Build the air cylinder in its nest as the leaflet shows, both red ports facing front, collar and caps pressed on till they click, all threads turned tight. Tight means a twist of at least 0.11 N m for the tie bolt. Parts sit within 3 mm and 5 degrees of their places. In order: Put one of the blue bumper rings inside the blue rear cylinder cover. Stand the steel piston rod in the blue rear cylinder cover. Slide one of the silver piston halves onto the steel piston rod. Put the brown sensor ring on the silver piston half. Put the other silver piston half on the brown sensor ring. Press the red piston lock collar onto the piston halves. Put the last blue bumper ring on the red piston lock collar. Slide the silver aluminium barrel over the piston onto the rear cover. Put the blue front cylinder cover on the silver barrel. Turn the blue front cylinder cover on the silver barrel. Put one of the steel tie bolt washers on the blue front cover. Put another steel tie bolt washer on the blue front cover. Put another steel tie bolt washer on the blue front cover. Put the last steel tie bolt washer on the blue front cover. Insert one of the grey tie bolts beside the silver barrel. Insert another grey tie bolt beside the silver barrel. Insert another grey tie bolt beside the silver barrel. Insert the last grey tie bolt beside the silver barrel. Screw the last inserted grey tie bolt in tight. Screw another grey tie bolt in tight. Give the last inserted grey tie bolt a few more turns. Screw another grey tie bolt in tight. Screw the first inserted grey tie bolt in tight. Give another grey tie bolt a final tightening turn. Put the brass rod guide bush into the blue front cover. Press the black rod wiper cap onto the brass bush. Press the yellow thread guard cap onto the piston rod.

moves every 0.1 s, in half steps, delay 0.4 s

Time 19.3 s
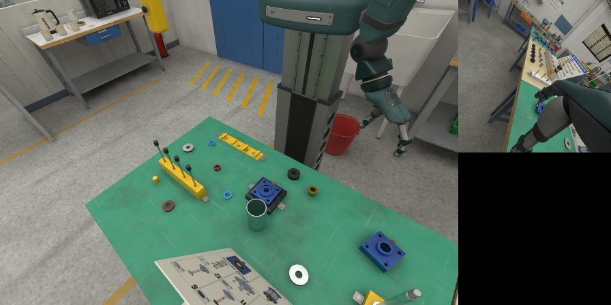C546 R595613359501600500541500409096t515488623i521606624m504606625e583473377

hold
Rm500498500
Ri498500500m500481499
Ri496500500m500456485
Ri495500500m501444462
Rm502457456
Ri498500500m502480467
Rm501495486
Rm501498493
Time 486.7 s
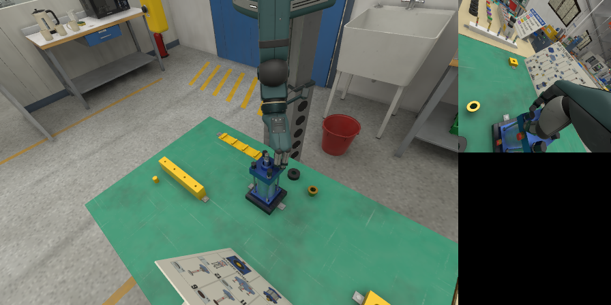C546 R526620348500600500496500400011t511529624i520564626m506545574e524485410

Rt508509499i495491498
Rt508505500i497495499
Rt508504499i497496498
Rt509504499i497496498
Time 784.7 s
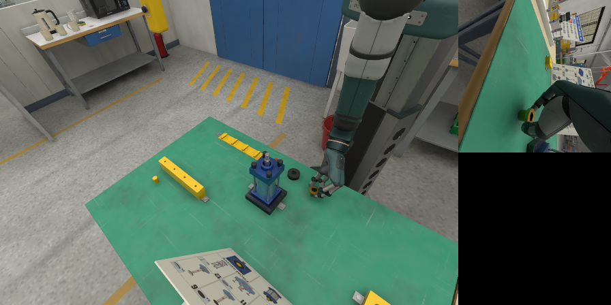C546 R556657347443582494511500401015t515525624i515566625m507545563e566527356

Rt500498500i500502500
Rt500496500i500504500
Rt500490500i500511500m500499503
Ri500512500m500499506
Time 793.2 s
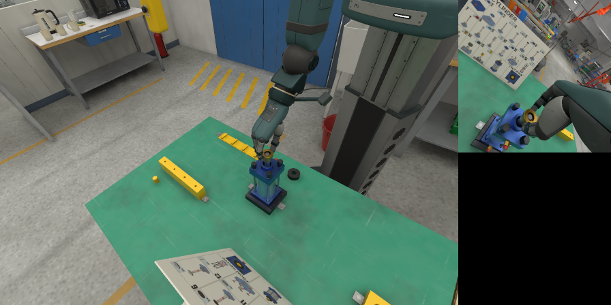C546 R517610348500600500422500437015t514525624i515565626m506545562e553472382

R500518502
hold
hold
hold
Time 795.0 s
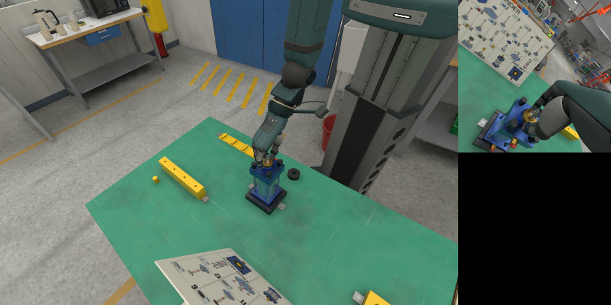C546 R517618348500600500422500437015t514525624i515565626m506545562e550479380

hold
hold
R500500500
hold
hold
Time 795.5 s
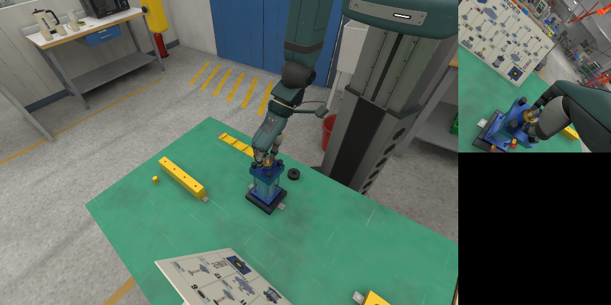C546 R516618348500600500422500437015t514525624i515565626m506545562e550479380

hold
Rt501512498i502487497
Rt500504499i501495499
Rt500499500i500501500
Rt500497500i500503500
Rt500495500i500505500
Rt500490499i500512499m500500502
Rt500493500i500510499m500499506
Rt501497500i500506500m500501507
Rt501501500i500501500m500500506
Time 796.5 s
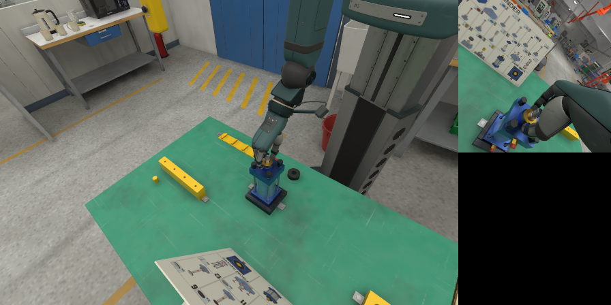C546 R516618348500600500422500437019t514522625i515568626m506545562e550479380

Ri500499500
Rm500500504
Rm500500504
Rm500500505
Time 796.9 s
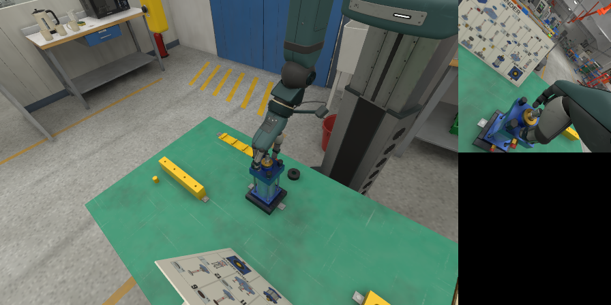C546 R516618348500600500422500437031t514515624i515578625m506545568e550479379

R500498500t500495500i500505500m500500505
R500480500m500499505
R500458502m500499504
R500438504m500499501
R504426504m500500498
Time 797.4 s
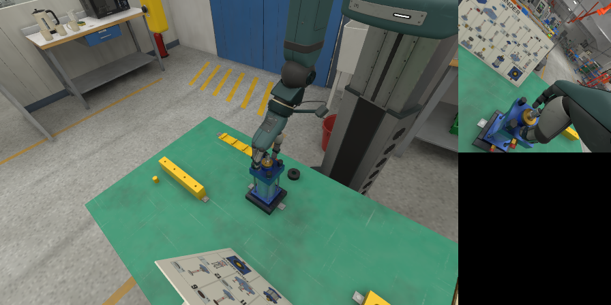C546 R516618348500600500422500437029t515517624i515577625m506544573e550479380

R518418514500500498500
R538424528m500500498
R558470543
R569526551
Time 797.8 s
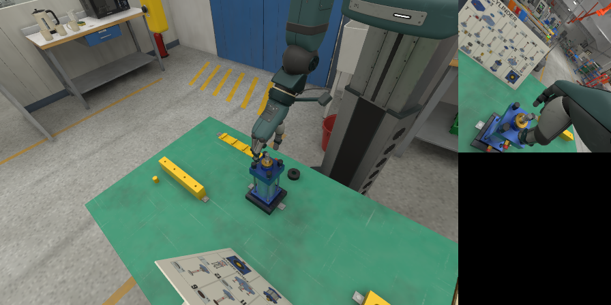C546 R517610348500600500422500437035t515512624i515582625m506543577e553471382

R569564549
R562578543
R554588539500498500500
R546596535
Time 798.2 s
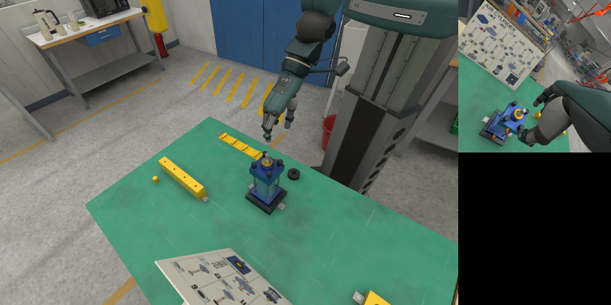C546 R526597355500600500422500437036t515512624i515582625m506543575e560458388

R534602524
R526606518
R518606512
R512602508
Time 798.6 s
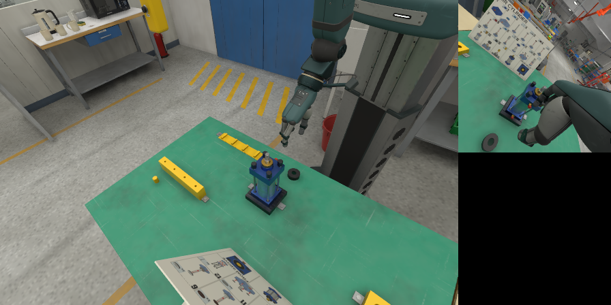C546 R539615364500600500423500436036t515512624i515582625m506543575e553471382

R506582504
R502558502
R500530500
R500510502
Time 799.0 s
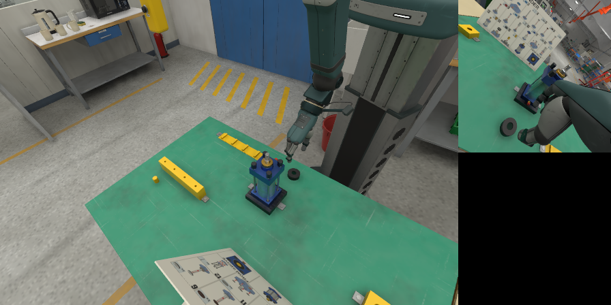C546 R543637368500600500423500436036t515512624i515582625m506543575e546497375

hold
R500500500
hold
hold
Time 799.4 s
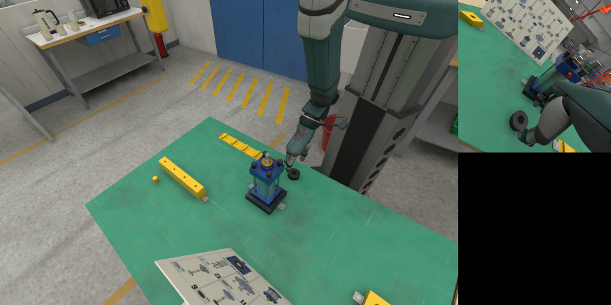C546 R544648368500600500423500436036t515512624i515582625m506543575e544511374

R498522498
R496546494500498500500
R496552494
R498544498
R500526500
hold
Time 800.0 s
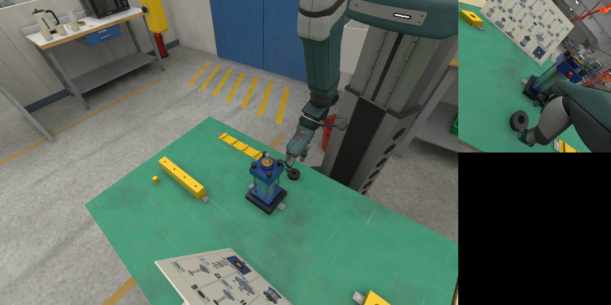C546 R544650368500600500423500436036t515512624i515582625m506543575e544513374

hold
hold
Rt500505500i500495500
hold
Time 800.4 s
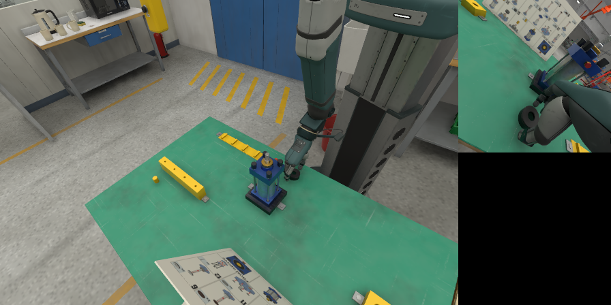C546 R543659367500600500423500436036t515512624i515582625m506543575e545522374

Rt500505500i500495500
Rt500504500i500495500
Rt500504500i500495500
Ri500495500
Rt500504500i500495500
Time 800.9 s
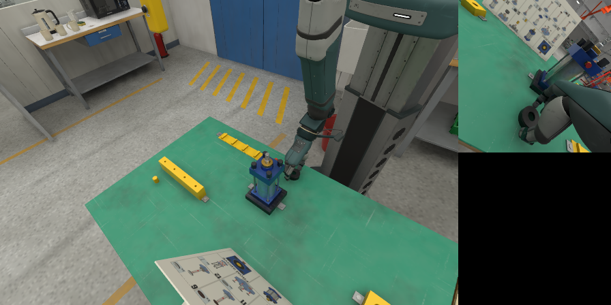C546 R543659367500600500423500436031t515515624i515578625m506543575e545522374

Rt500502500i500497500
Rt500508499i501492499m500500498
Rt501514498i502486497m500500497
Rt501515497i502485496m500500497
Rt501517497i502483496m500500497
Rm500500497
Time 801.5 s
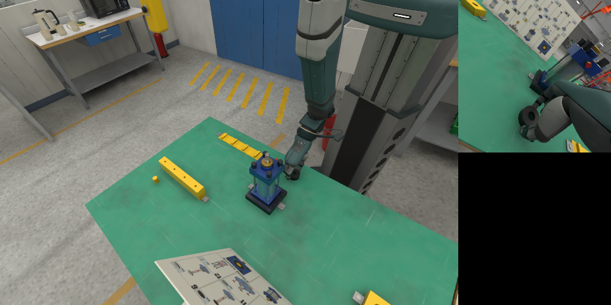C546 R543659367500600500423500436025t515519624i515573626m506543574e545522374

Rm500500497
Rm500500497
R500496500
R500490500m500500497
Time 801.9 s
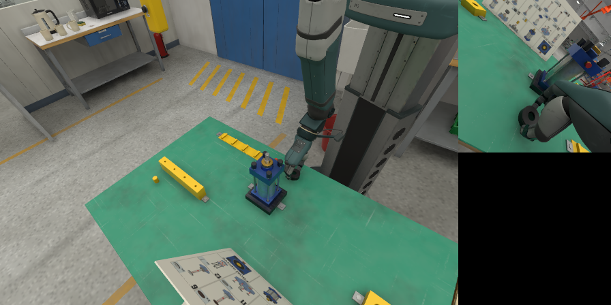C546 R543659367500600500423500436023t515520624i515571625m506543571e545522374

R500478500
R500464500t502517496m500500497
R500444502
R500420500
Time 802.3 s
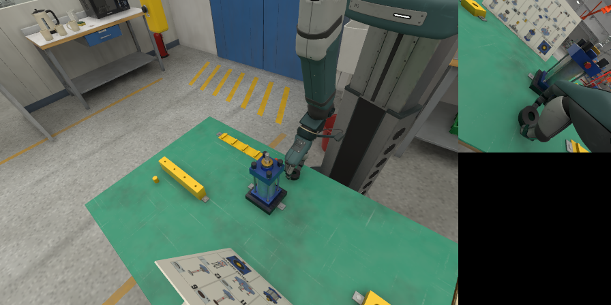C546 R543659367500600500423500436023t515520624i515571625m506543567e545521374

R500404500m500501499
R500398500
R494396496
R484398488
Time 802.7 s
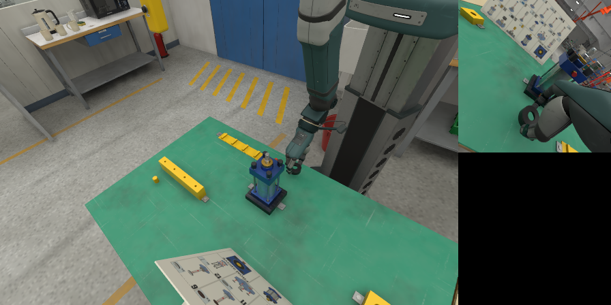C546 R543649367500600500423500436022t516520624i515572625m506543564e545513373

R470404478
R454412467
R444420461
R438426457500502500500
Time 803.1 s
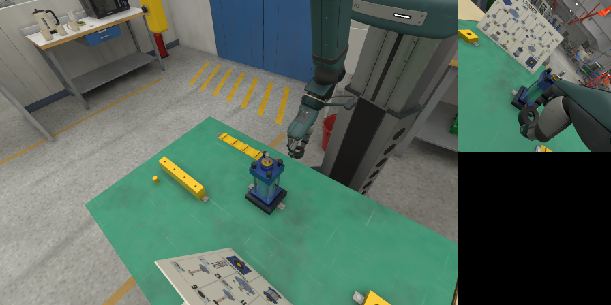C546 R542627367500600500423500436023t516520624i515572625m506544563e547491376

R433440453
R427460449
R434486455
R452510467
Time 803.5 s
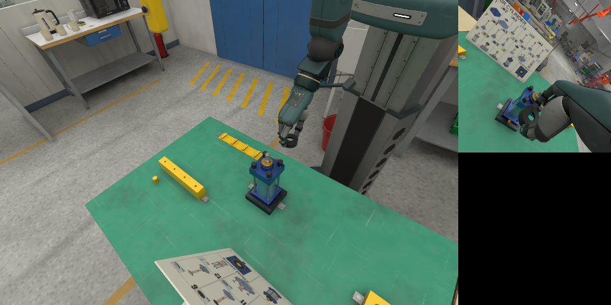C546 R533608359500600500423500436023t516520624i515572625m506544563e554469382

R474518482500502500500
R490510494
hold
hold
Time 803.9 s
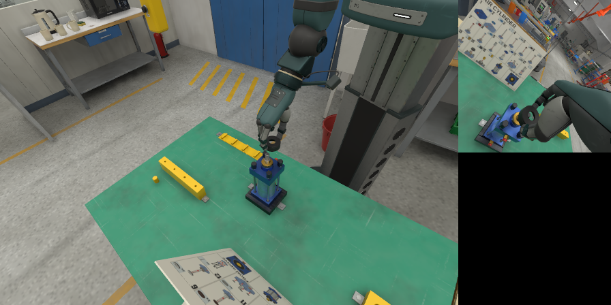C546 R520601350500600500423500437023t516520624i515572625m506544563e557463385

hold
R502512500
R504520502
R502522502
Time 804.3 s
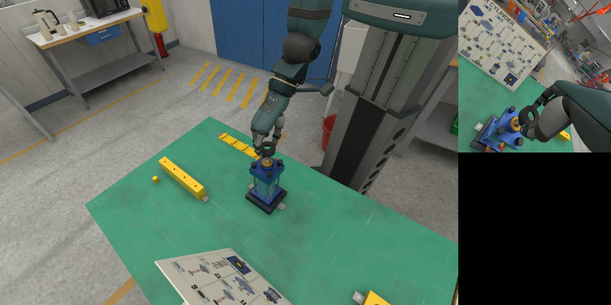C546 R516604348500600500422500437023t516520624i515572625m506544563e555466384

R500522500
R500522500
R500522500
R500524500
